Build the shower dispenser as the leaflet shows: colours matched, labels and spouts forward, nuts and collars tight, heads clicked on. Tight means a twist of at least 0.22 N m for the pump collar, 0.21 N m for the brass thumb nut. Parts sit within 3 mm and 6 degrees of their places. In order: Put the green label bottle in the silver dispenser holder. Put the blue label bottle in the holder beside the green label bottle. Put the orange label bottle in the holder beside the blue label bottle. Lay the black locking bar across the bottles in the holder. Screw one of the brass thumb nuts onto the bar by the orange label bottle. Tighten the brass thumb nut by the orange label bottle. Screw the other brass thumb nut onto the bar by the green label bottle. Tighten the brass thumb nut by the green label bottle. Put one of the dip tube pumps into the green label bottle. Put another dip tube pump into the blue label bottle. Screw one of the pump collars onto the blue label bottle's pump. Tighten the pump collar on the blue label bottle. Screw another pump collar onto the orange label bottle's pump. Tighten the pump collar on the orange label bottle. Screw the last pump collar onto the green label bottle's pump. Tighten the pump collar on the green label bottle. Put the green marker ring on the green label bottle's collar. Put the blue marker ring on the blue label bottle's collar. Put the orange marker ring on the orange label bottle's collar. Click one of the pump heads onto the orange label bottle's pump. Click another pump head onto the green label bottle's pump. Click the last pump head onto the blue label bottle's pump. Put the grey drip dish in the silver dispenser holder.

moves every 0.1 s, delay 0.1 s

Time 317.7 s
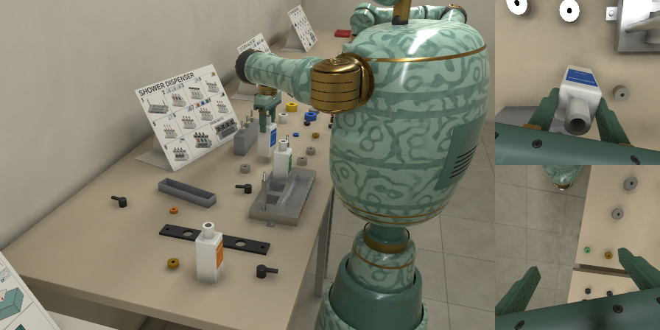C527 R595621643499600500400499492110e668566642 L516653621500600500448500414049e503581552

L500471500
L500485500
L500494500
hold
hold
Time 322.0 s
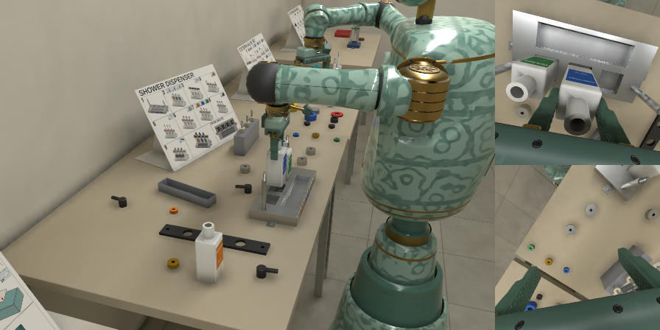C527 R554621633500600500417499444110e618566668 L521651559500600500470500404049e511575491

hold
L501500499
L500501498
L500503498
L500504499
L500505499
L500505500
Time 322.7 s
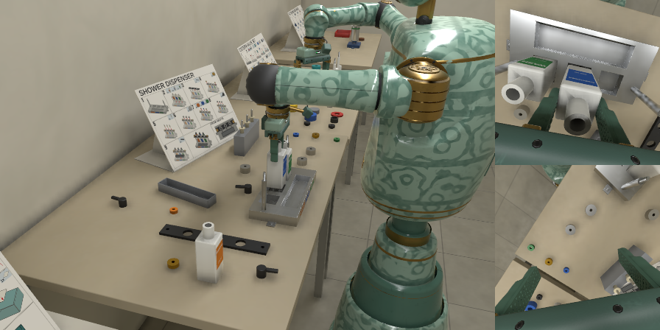C527 R554621633500600500417499444110e618566668 L521652558500600500470500404049e511576490

L500505500
L501505500
L501505499
L501505499
L500505500
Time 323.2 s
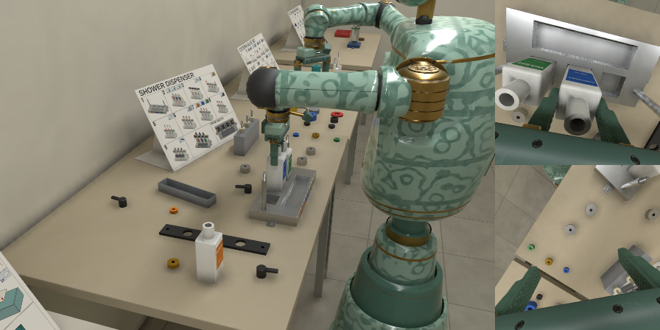C527 R554621633500600500417499444110e618566668 L521655558500600500470500404049e511578491

L500505500
L500505500
L501505500
L501505500
L500505500
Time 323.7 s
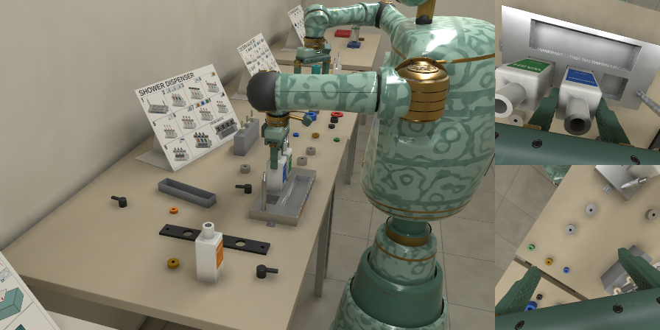C527 R554621633500600500417499444110e618566668 L521658558500600500470500404049e511580491

L500504500
hold
L500499499
hold
hold
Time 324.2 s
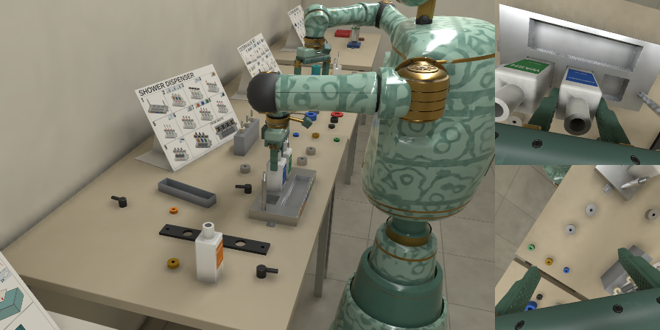C527 R554621633500600499417499444110e618566668 L521659558500600500470500404049e512581491

hold
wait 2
L501500500500500500514
L501500500500500500510
hold
hold
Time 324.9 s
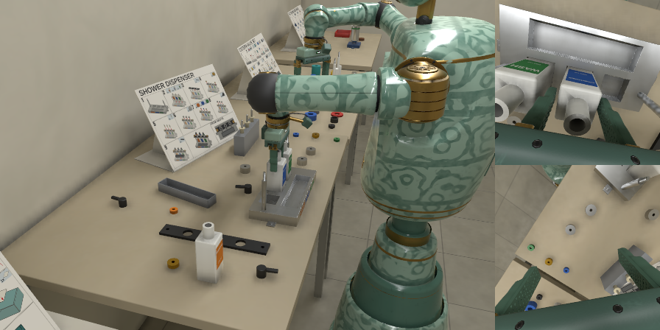C527 R554621633500600500417499444110e618566668 L521660558500600500470500404059e512581491

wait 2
L500485499
L499470498
L496462490
L491463479
L483476464500500500500
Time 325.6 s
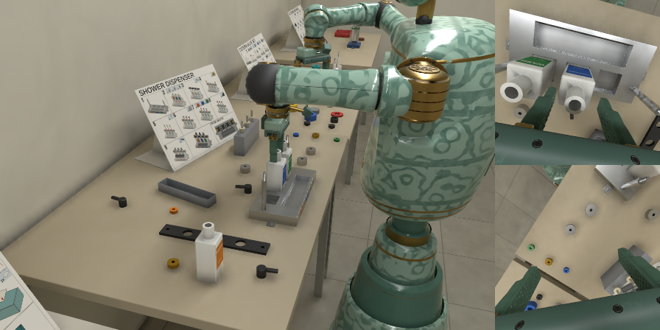C527 R554621633500600499417499444110e618566668 L521649557500600500470500404059e511574488

L477490450500500500515
L475499444
L474501443
L475501444499500500500
L475501444
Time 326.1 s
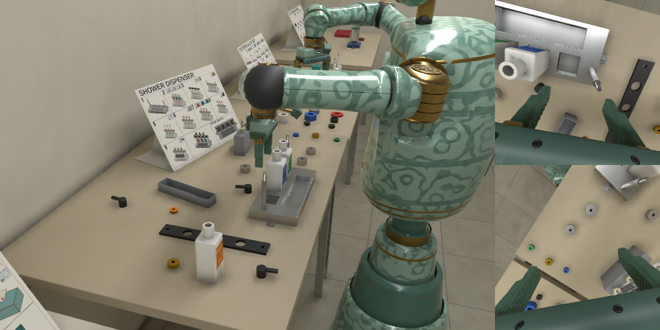C527 R554621633500600499417499444110e618566668 L509643532500600501470501404074e511569462

L474501444
L474501444
L474501443
L475501444
L475501444
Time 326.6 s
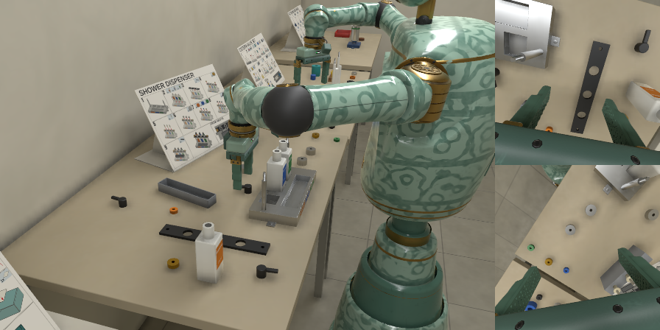C527 R554621633500600499417499444110e618566668 L496643502500600501470501405074e520572435

L475502445
L475503445
L476504447
L480506456
L485508468
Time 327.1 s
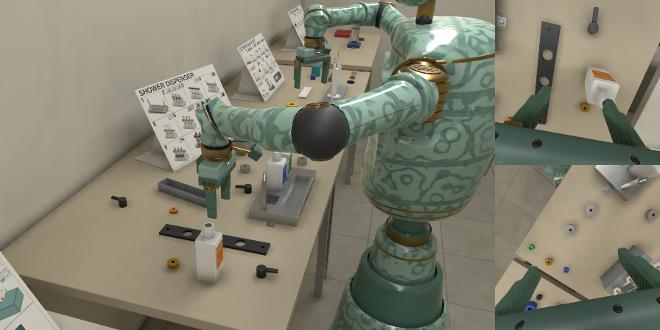C527 R554621633500600499417499444110e618566668 L483645472500600501470501405074e531575420

L492506483
hold
hold
L500499500
hold
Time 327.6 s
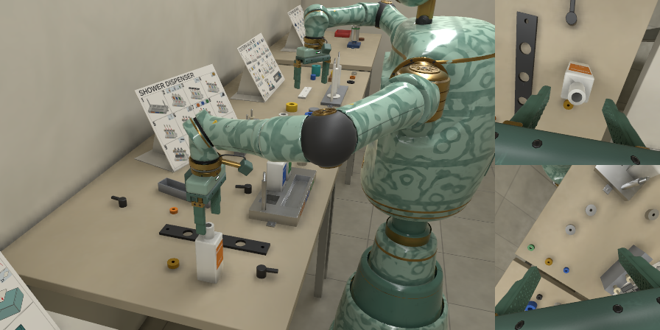C527 R554621633500600500417499444110e618566668 L479647463500600501470501404074e533576418

L500501501500499500500
L500503501
L500504501
L500505500
L500505500
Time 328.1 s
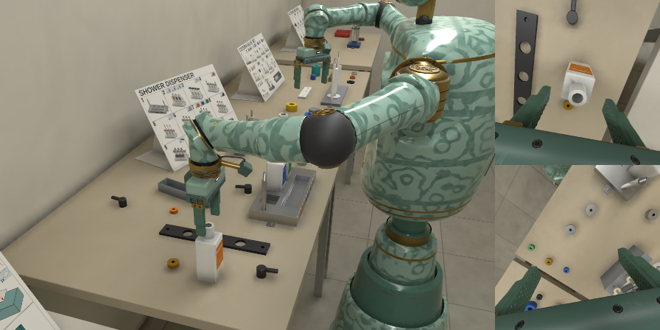C527 R554621633500600500417499444110e618566668 L479648464500600500471501404074e533576419

L500505500
L501505500
L501505500
L501505500
L500505500
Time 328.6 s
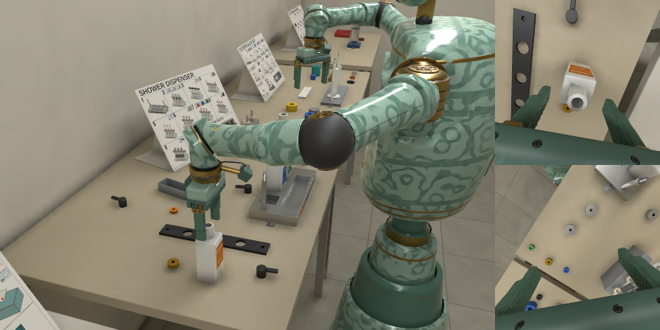C527 R554621633500600500417499444110e618566668 L479652464500600500471500404074e532578419

L500505500
L500505500
L500506500
L501506500
L501505500
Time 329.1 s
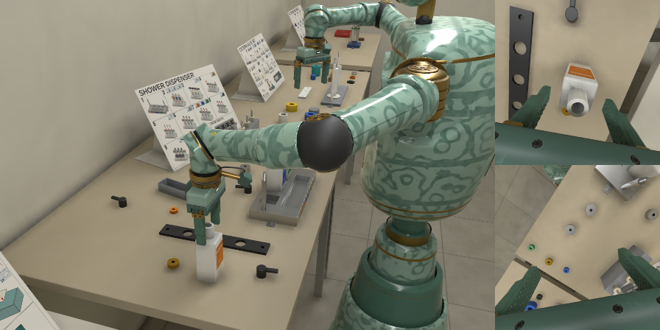C527 R554621633500600500417499444110e618566668 L479655464500600500471500404074e532579420

L500504500
L500505500
L500505500
L501505500
L501505500
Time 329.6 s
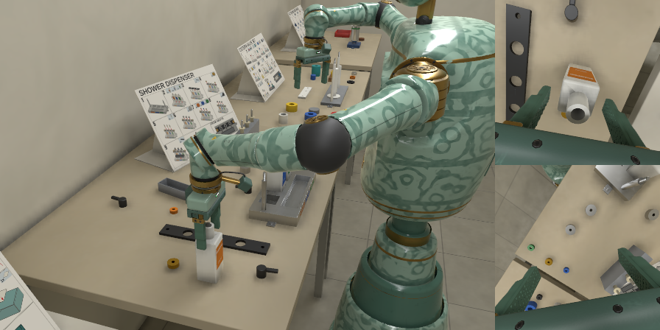C527 R554621633500600500417499444110e618566668 L479658464500600500471500404074e531580420

L500505500
L500505500
L500505500
L501505500
L501503500
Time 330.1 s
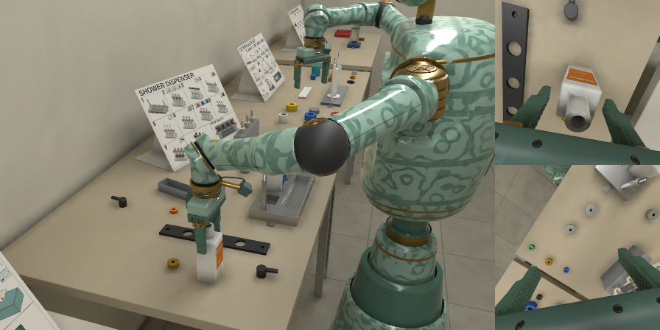C527 R554621633500600500417499444110e618566668 L479661464500600500471500404074e531581421

hold
hold
L500500500500499500460
L500500500500499500460
L500499500500500500460
L500499500500500500490
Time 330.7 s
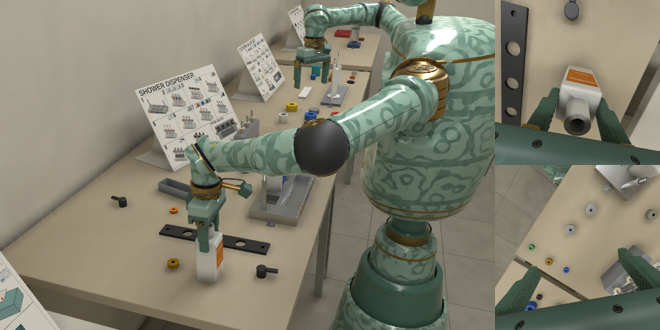C527 R554621633500600500417499444110e618566668 L479661464500600500472500404049e531581421

L500499500500500501490
L500499500500500501490
L501499499500500500500
hold
L500500500
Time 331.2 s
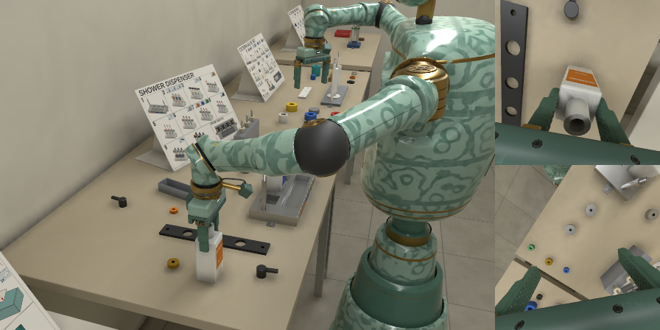C527 R554621633500600500417499444110e618566668 L479661464500600500472500404049e531581421

hold
hold
hold
L506487505
L512474511
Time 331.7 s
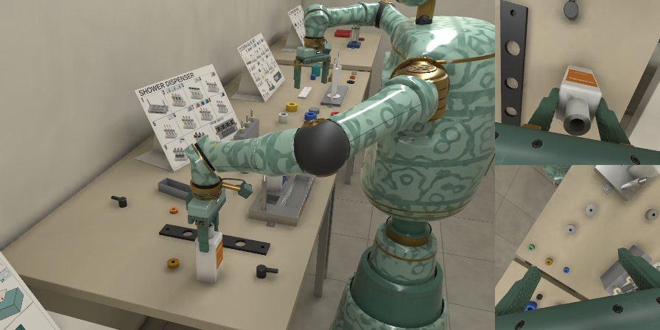C527 R554621633500600500417499444110e618566668 L479661464500600500472500404049e531581421

L523467521
L532466530
L537466536e498484502
L537466538e493482508
L536466540500501499500
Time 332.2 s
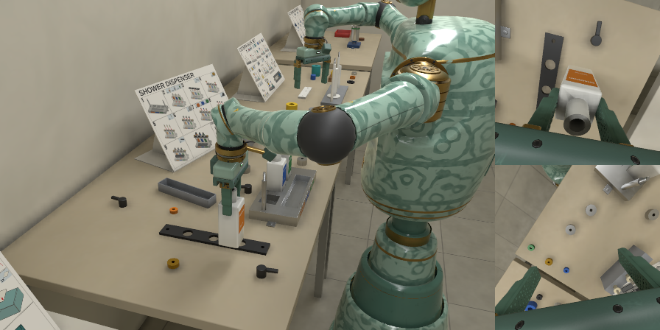C527 R554621633500600500417499444110e618566668 L493644478499600500472500404049e533575419

L533466542
L530466544
L526466546
L522466548
L519466550
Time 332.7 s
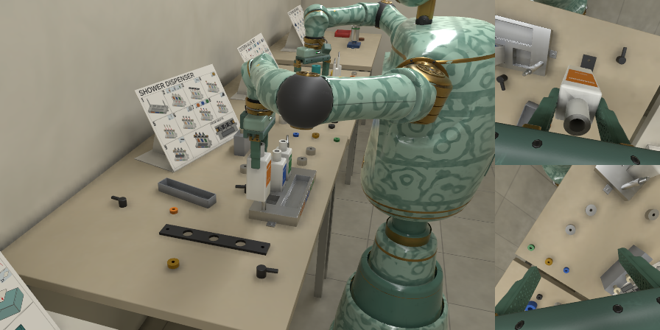C527 R554621633500600500417499444110e618566668 L509626502499600500471500404049e524564430

L515467552
L511472553
L509489553
L508510551
L506533540
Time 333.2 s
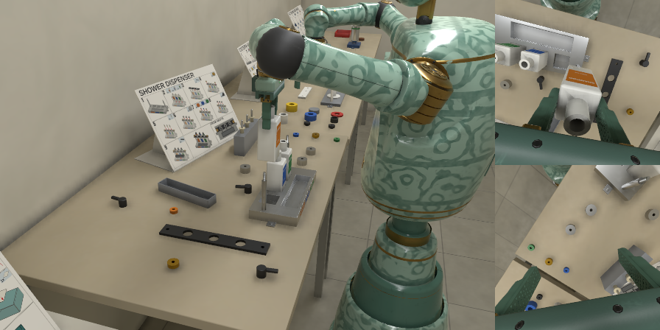C527 R554621633500600500417499444110e618566668 L515614530500600499471499404049e516551456

L503550526501501500500
L502559514
L502559508
L501550504
L501538502
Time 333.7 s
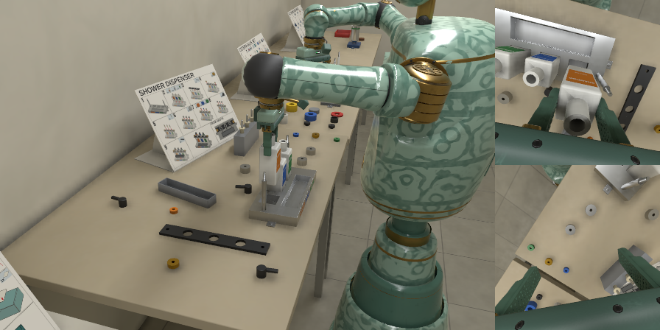C527 R554621633500600500417499444110e618566668 L516641541500600499470499404049e510565471

L501524500
L501513499
L500505499
hold
hold
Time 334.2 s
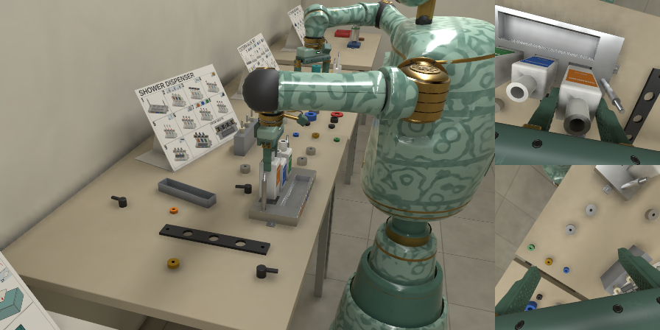C527 R554621633500600500417499444110e618566668 L516651541500600500470500404049e510574473

hold
L501500500
L501501499
L501503499
L501504499
L501505500
L500505500
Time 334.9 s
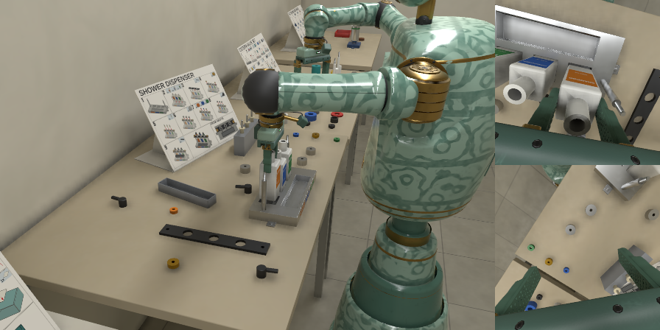C527 R554621633500600500417499444110e618566668 L516652541500600500470500404049e509574473

L500505500
L500505500
L501505499
L501505499
L500505500
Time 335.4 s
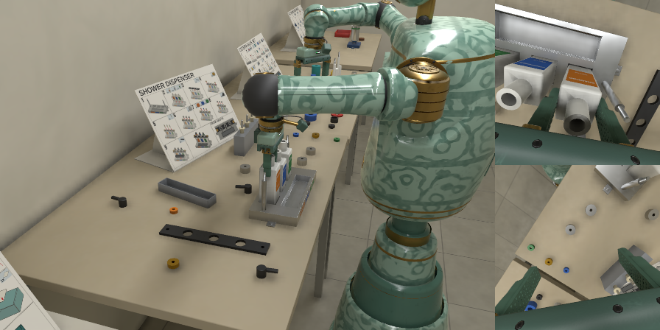C527 R554621633500600500417499444110e618566668 L516655541500600500470500404049e509576473

L500505500
L501505500
L501505500
L500505500
L500505500
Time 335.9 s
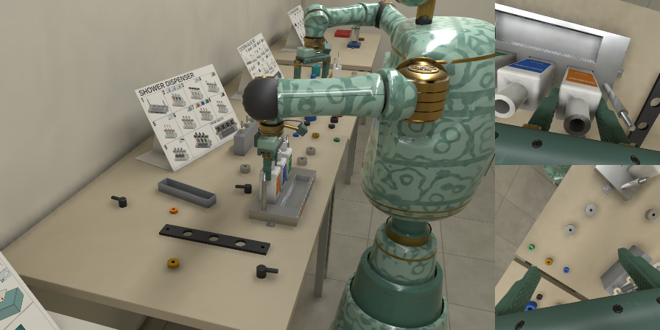C527 R554621633500600500417499444110e618566668 L516658541500600500470500404049e510579474

hold
L501501500
L500499500
hold
hold
hold
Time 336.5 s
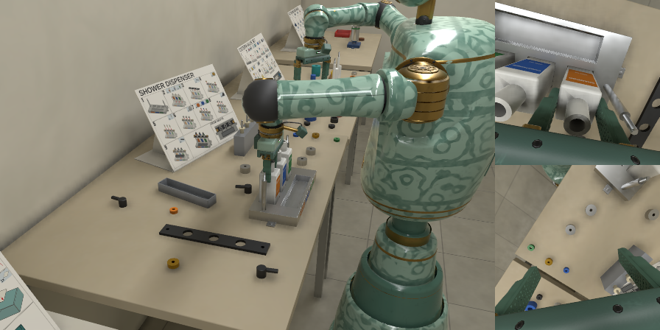C527 R554621633500600500417499444110e618566668 L516659541500600500470500404049e510579474

hold
hold
L501500499500500500515
L501500499500500500510
hold
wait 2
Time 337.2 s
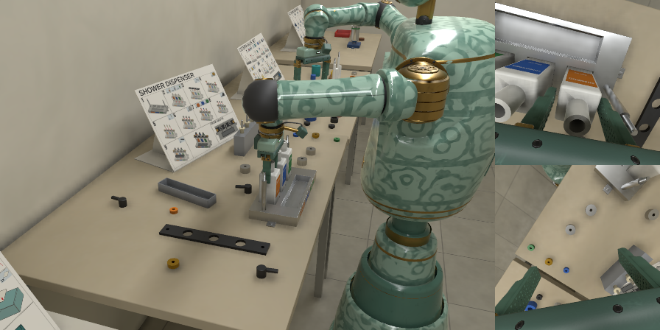C527 R554621633500600500417499444110e618566668 L516660541500600500470500404059e510579474

hold
L500486500
L499472499
L495462494
L490462486
L479474473
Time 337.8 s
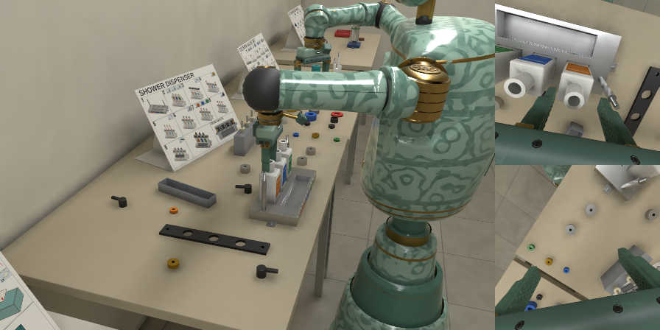C527 R554621633500600499417499444110e618566668 L514647539500600500470500404059e510573471

L468491462500500500509
L463506457
L465516458
L469526462499499500500
L472534466
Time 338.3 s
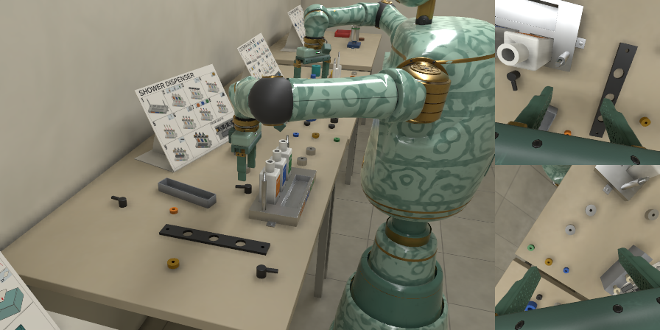C527 R554621633500600499417499444110e618566668 L498648519500600501470501404068e513572453

L474540469
L476544471
L478545473
L480544475
L485537481
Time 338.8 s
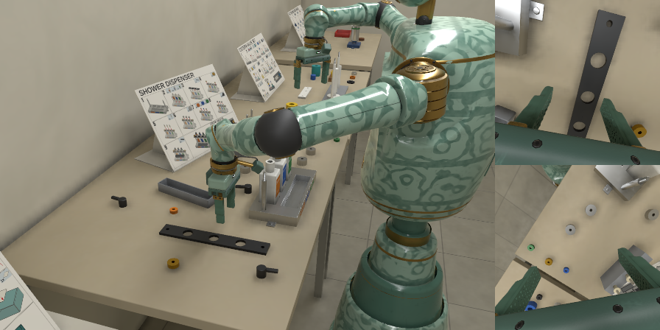C527 R554621633499600500417499444110e618566668 L485670503501600500471500404068e516585445

L490529488
L495516495
hold
hold
hold
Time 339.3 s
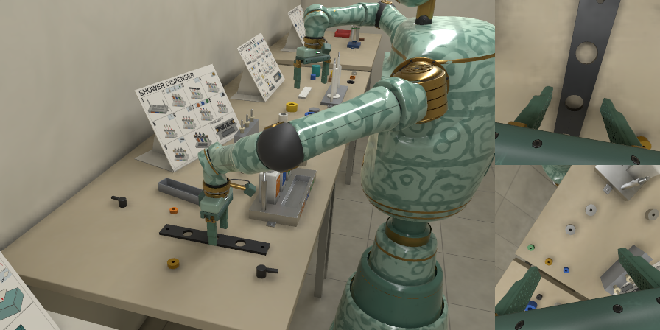C527 R554621633500600500417499444110e618566668 L481680498500600500471500404068e517592445

L500500500
L499501501
L499503502
L500504502
L500505500
L500505500
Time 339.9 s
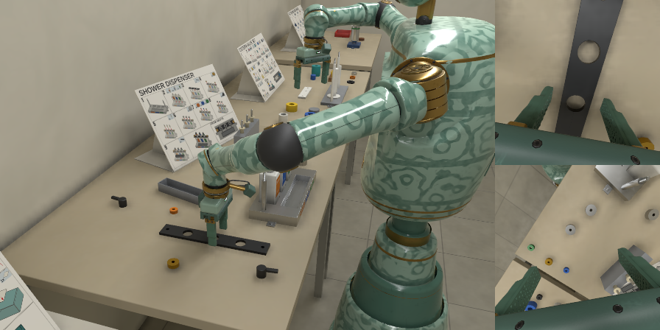C527 R554621633500600500417499444110e618566668 L481682498500600500471500404068e517593446

L500505500
L500505500
L501504500
L501502500
hold
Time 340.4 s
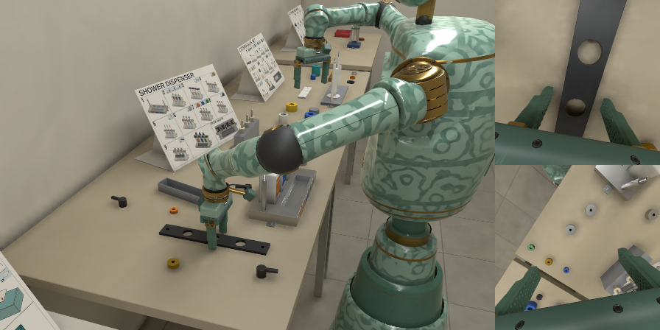C527 R554621633500600500417499444110e618566668 L481684498500600500471500404068e517595447

L500500500
hold
L500500500500500500460
L501500500500500500460
L501499500500500500460
L500499499500500500460
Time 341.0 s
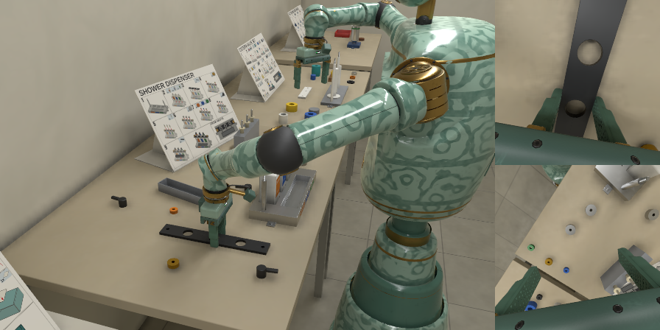C527 R554621633500600500417499444110e618566668 L481685499500600500471500404043e517595447

L500499499500500500490
L500499500500500500490
L500499500500500500490
hold
hold
L501500500
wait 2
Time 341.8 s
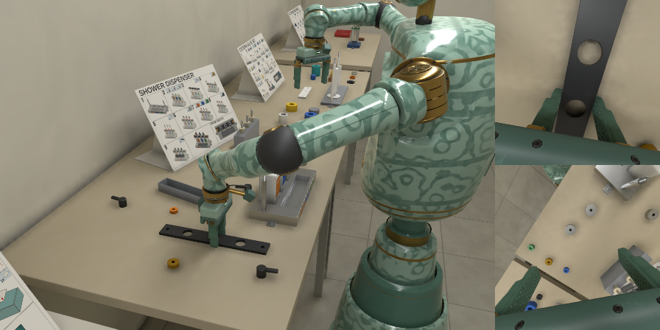C527 R554621633500600500417499444110e618566668 L480685498500600500471500404044e517595447

hold
L501485502500502500500
L502469506500506500500
L506456516500512500500
L511451526500517500500
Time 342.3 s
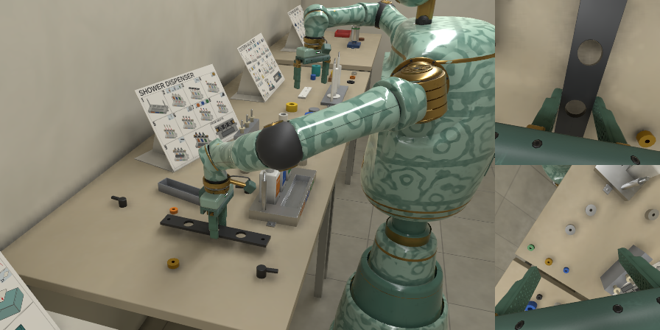C527 R554621633500600500417499444110e618566668 L481677500500600500465500406044e517592446

L514452534500520500500
L516455539500522499500e491476519
L519458543500524499500
L523461543500525500500
L529466543500526500500
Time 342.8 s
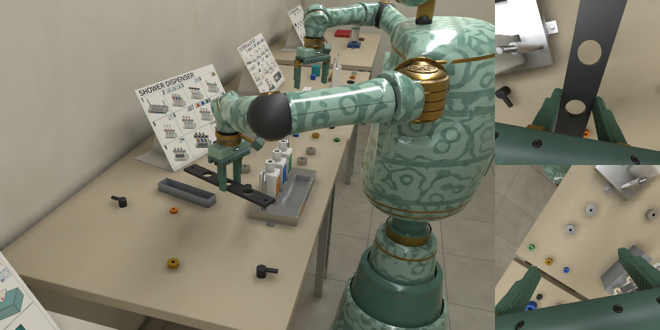C527 R554621633500600500417499444110e618566668 L490653520500600500431500427044e513580453

L534471541500526500500
L540476539500527500500
L544482536500527500500
L546488531500527500500
L539493524501527499500
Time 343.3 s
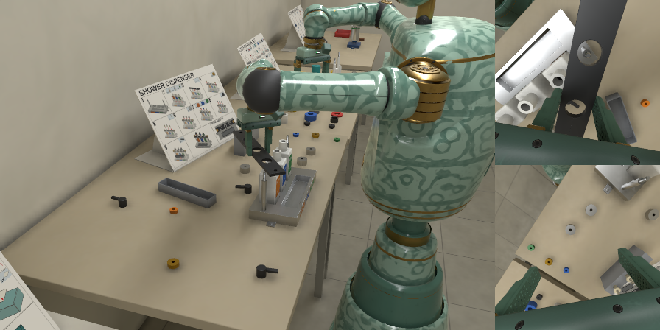C527 R554621633500600500417499444110e618566668 L510640542499600500405499470044e510572469

L511496508501526499500
L488498495500525500500
L505501501500522500500
L535503515500520500500
L543505520500515500500
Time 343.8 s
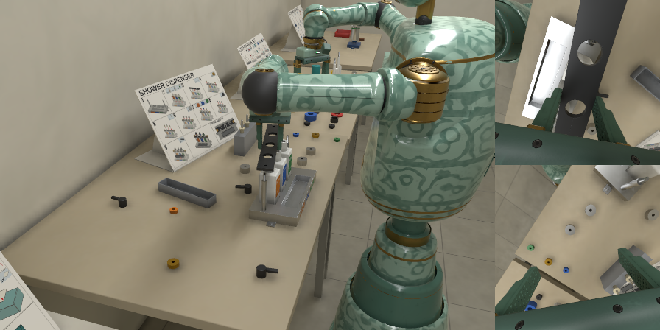C527 R554621633500600500417500444110e618566668 L518639546500600500401500516044e510574475

L534506515500510500500
L520506508501506500500
L509504503501503500500
L504501501500501499500
hold
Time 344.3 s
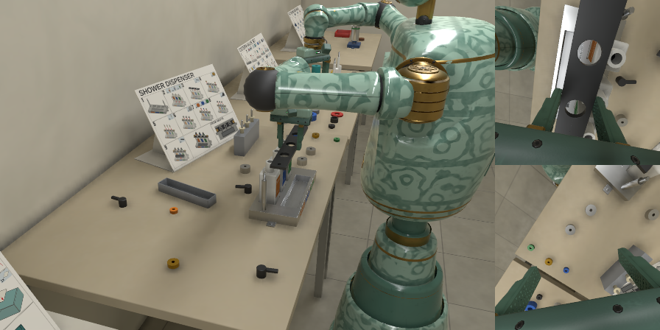C527 R554621633500600500417499444110e618566668 L530642552500600500405500530044e510576484

hold
hold
L490503503
L480505506
L479505506
